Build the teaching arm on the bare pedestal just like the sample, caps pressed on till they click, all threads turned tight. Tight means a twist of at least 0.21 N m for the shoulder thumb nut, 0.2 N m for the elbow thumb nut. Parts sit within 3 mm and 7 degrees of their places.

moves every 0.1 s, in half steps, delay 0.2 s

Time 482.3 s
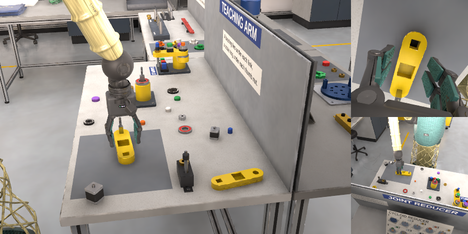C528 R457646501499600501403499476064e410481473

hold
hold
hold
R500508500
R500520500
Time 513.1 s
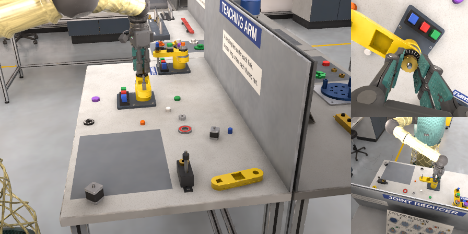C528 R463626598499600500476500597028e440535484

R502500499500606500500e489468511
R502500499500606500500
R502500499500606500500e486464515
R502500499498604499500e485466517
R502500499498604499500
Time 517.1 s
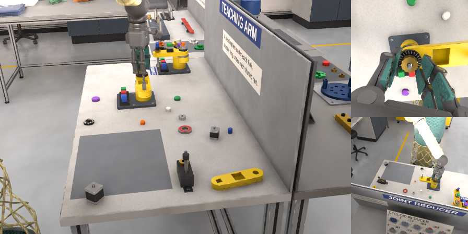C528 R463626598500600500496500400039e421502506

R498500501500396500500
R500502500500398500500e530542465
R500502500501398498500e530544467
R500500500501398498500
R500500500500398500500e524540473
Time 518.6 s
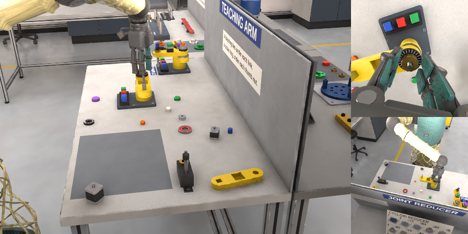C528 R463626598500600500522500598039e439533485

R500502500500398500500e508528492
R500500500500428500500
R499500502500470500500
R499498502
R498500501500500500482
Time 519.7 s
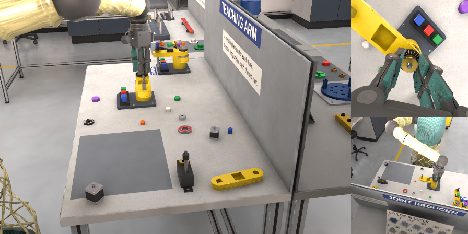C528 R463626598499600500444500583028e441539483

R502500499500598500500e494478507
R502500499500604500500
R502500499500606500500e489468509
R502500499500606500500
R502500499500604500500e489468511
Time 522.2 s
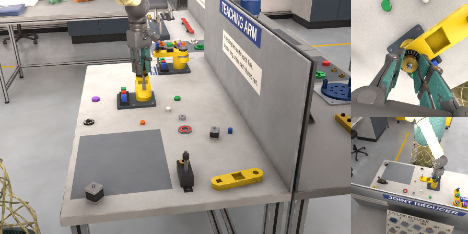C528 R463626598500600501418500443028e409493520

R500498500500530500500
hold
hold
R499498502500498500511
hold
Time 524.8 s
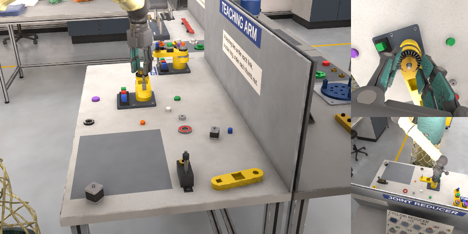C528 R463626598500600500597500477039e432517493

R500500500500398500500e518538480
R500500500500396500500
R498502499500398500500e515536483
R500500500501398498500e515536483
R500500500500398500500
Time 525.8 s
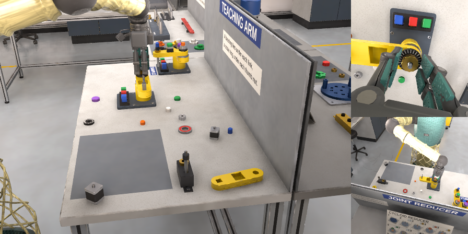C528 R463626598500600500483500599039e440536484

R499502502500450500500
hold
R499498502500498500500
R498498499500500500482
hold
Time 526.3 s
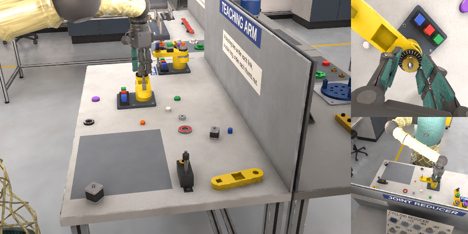C528 R463626598500600500444500583039e441539483

R500500500
hold
R502500499498514499500e501504502
R502500499498552499492
R502500499500588500500e494478507
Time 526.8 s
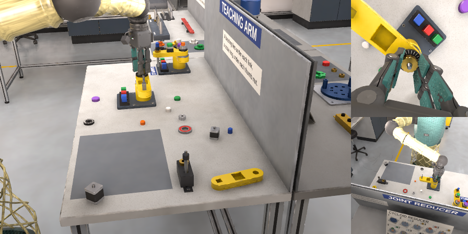C528 R463626598500600500445500584028e441539483

R502500499500602500500
R502500499500604500500e491470510
R502500499500604500500e491472510
R502500499500606500500e489468511
R502500499498606499500e488470513
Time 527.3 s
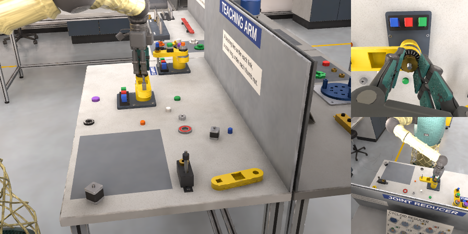C528 R463626598499600500534500594028e439532485

R502500499498604499500
R502500499499604502500
R502500499499606502500e485464519
R502500499498606501500
R502500499498604501500e481464524
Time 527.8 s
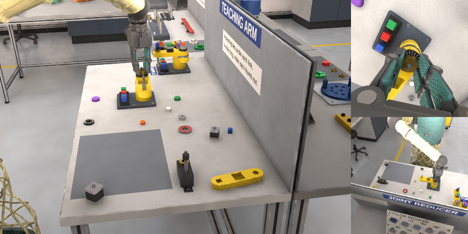C528 R463626598500600501595500532028e436525488

R501500498500604500500
R501500498500606500500e477460525
R500500500500606500500
R500500500499604502500e473460532
R500500500499604502500e472464534
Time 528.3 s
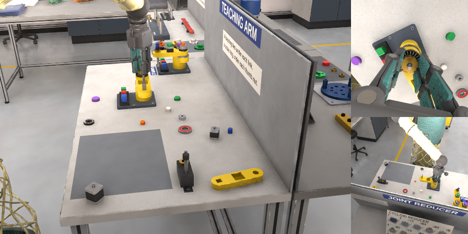C528 R463626598500600501572501431028e429512496

R500500500499604502500
R500500500498602499500e466462542
R500500500498602499500
R500500500499604502500
R500500500499604502500e460466549
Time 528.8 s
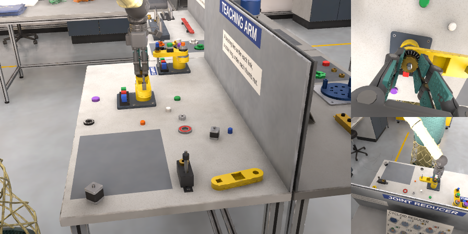C528 R463627598500600501483501402028e420502507

R500500500498602499500e459470551
R500500500498602499500
R499500502498602501500e456476556
R499500502498590501500
R499498502498550499500
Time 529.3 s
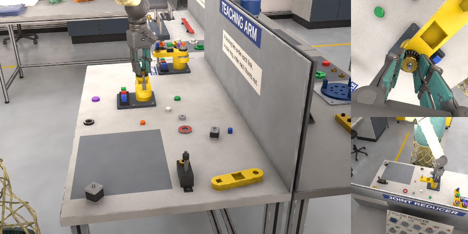C528 R463627598500600500408500460028e409494520

R500498500500514500500
R500498500500502500500
hold
hold
R499498502500500500511
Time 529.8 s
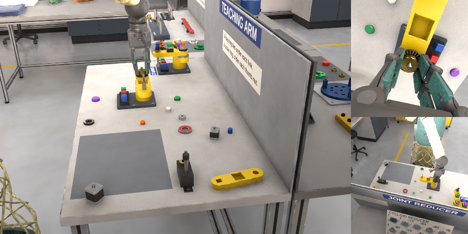C528 R463627598500600500402500482028e406492525

hold
hold
R500500500
R501500498500486500500
R501500498500446500500e527512468
R500500500500412500500
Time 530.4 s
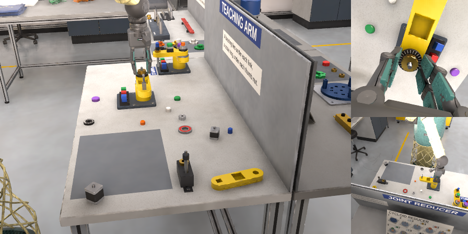C528 R463626598500600500402500481039e406492524

R500500500500400500500e546526446
R500500500500398500500
R500500500500398500500e543532448
R500500500501398498500
R500502500500398500500e538538452
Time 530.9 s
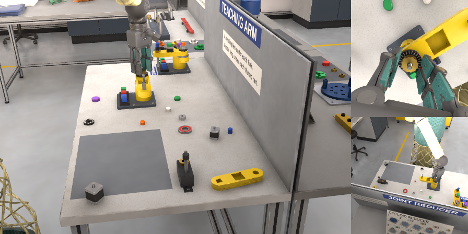C528 R463626598500600500449500414039e418499510

R500500500500398500500
R500500500500398500500e536540458
R500500500500396500500
R500502500500396500500e530542465
R500502500500398500500
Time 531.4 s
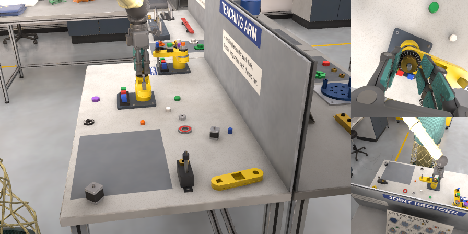C528 R463626598500600500535500406039e426508501

R501500498500398500500e525540469
R498500499501398498500
R500500500501398498500e521540475
R500500500500398500500
R500502500500398500500e518540480
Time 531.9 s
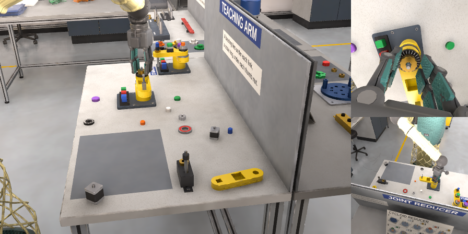C528 R463626598500600500599500487039e434521491

R499500502500396500500
R498500499500396500500e515536483
R500500500501398498500
R500502500501398498500e512532487
R498500499500398500500
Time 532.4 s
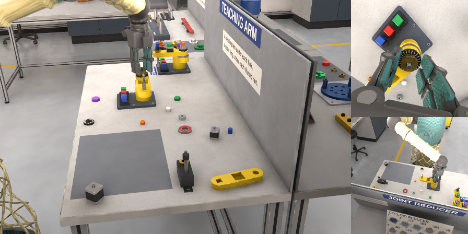C528 R463626598499600500573500569039e438529487

R500500500500398500500e511532489
R500498500500396500500
R500500500500396500500e508528492
R500500500501410498500
R498502501501450498500
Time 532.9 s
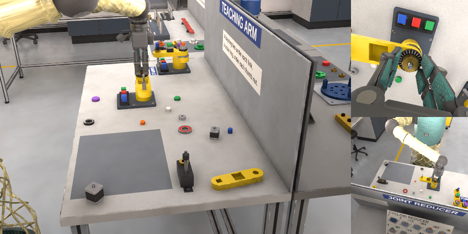C528 R463626598499600500473500596039e441538483

Re502508501
hold
R500500500499500502482
hold
R500500500
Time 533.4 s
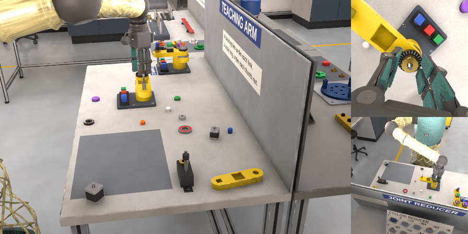C528 R463627598500600500444500583039e442540483

hold
R501500498500514500500
R501500498500554500491
R501500498498588499500e493476504
R501500498498602499500
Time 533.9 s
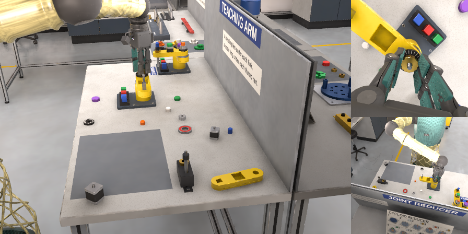C528 R463627598499600500452500588029e441539483

R501500498498604499500e491472510
R501500498498604499500
R501500498498604499500e491472512
R501500498500604500500
R502500499499604502500
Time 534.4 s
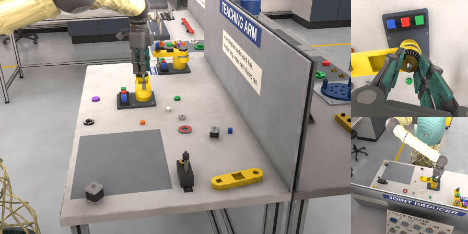C528 R463627598500600500544500590029e439532485

R502500499498604501500e485464519
R502500501498604499500
R502500501500604500500e483464516
R502498501500602500500
R502498501499602502500e481464524
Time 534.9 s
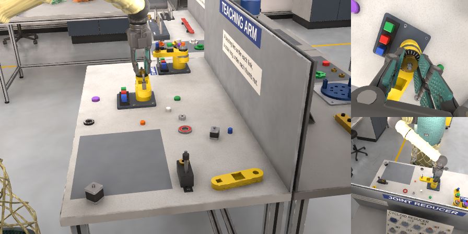C528 R463627598500600501599500512028e435522490

R502498501499604502500
R502498501500604500500e476460529
R502498501500602500500
R502498501500602500500e472460534
R502498501500604500500
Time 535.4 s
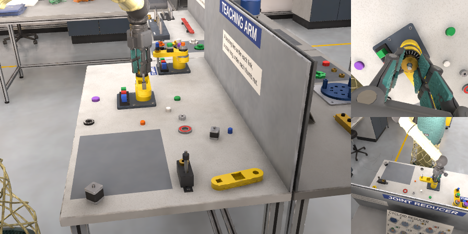C528 R463627598500600501565501424028e428511497

R502498501500604500500e466460541
R502498501498604499500
R502498501498602499500e460462547
R502498501498590499500
R502498501498552499500
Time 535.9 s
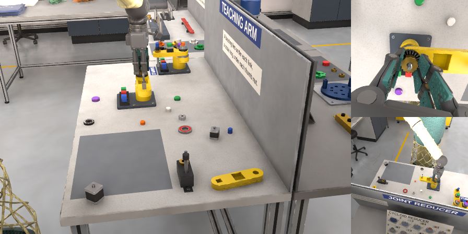C528 R463627598500600501482501402028e421503506

hold
hold
R500498500500544500500e485488519
R500498500500580500500
R500498500500558500500
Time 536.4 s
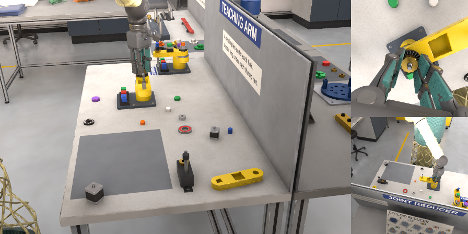C528 R463627598500600500439500420028e415497513

hold
hold
R500498500500538500500
R500498500500570500500e472486536
R500498500498552499500
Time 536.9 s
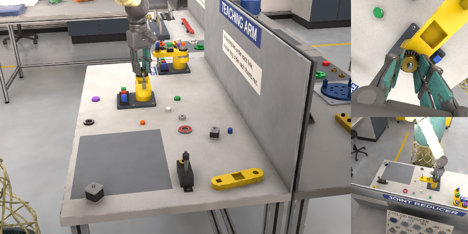C528 R463627598500600500414500448029e411494519

hold
hold
R500498500500504500510
hold
hold
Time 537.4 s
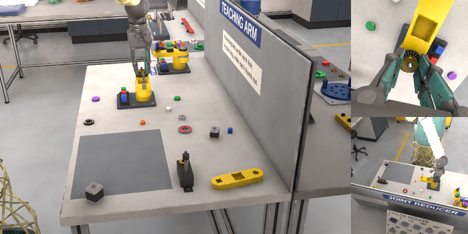C528 R463627598500600499403500475028e408493522

hold
hold
hold
R500490500
R500476500500498500500
R506460493500496500500
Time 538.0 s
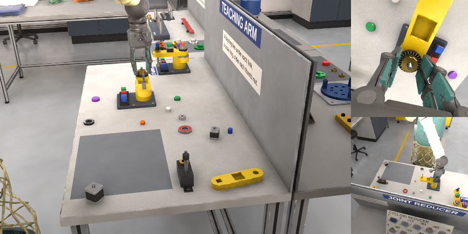C528 R463627598500600499403500476039e408493522

R517452482500492500500
R543462458500478500500
R567480435500460500497e546514421
R581506423499448502500
R580534420500442500500
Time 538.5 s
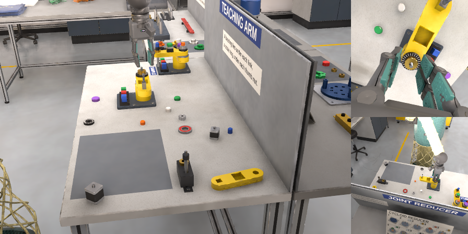C528 R468617593501600499405501468039e408489515

R565566437500444500500
R545588456500448500500e557572459
R527596476501462498500e546568482
R511590489501478498500e531554500
R501572496e520540512
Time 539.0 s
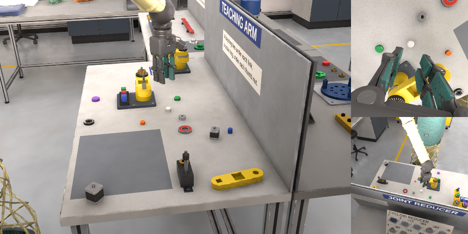C528 R487632575500600500436500423036e427508496

R498554501e513530514
R499534502e508520510
R500518500e505510505
R498506499e501504502
Re501502502
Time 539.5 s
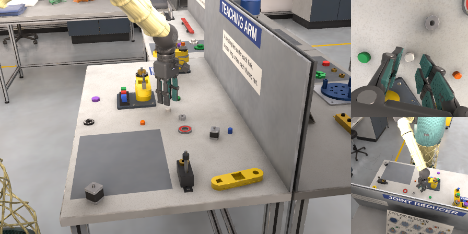C528 R488648574500600500441500419036e431516498

R499500502
hold
hold
hold
R498516499498500499500
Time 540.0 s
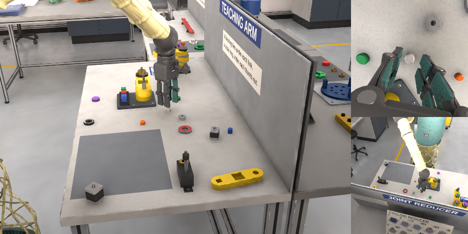C528 R488648574500600500441500419036e431516498

R498534501
R499536502
R502528501500498500500
R500516500
R498504499500500500500
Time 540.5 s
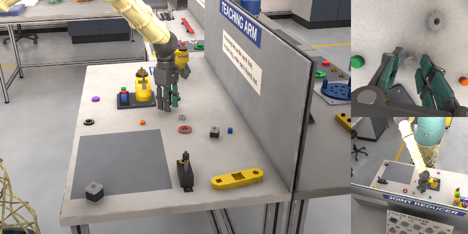C528 R488655574500600499441500419036e432520501

hold
hold
R500500500500500500477
hold
hold
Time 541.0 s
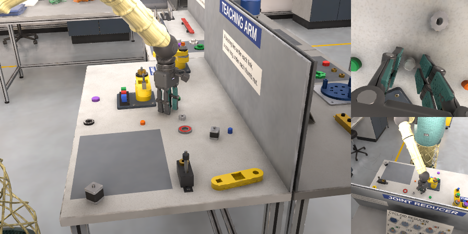C528 R488656574500600499442500419035e432520501

hold
R500498500
R500488500500500500493
R500472500500500500504e497486489
R498440501e488468482
